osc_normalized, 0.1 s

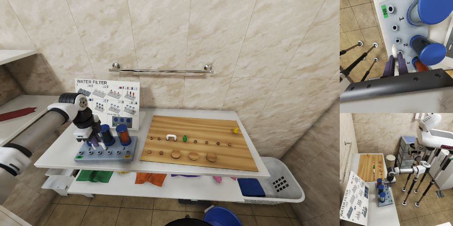R 490 473 952, 0 -1 -100, 93 36 0, 11. Base. Head 20 39. Camera 250 29 1432, 73 27 -63, 34 -94 0

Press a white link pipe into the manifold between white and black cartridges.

[-0.014, 0.072, -0.018, 0.000, 0.000, 0.000, 0.89, 0.000, 0.000, 0.000, 0.000, 0.000]
